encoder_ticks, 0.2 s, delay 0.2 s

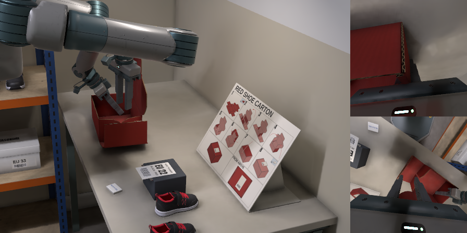R joints 78 23 -98 113 71 -76 86, 501 -15 205, 5 12 -99, -10 99 12, 40. L joints 77 -18 136 90 149 61 47, 656 290 22, 55 -20 -81, 35 94 0, 9. Torso joints 889. Base. Camera -313 -1428 898, 54 73 -42, 81 -58 3
2931,2311,934,3333,2861,1183,3031,40,2925,1844,3592,3077,3746,2737,2587,9,889,0,0,2048

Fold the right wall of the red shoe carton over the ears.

2874,2417,924,3397,2807,1180,3274,40,2901,1854,3599,3049,3779,2746,2570,8,888,0,0,2048
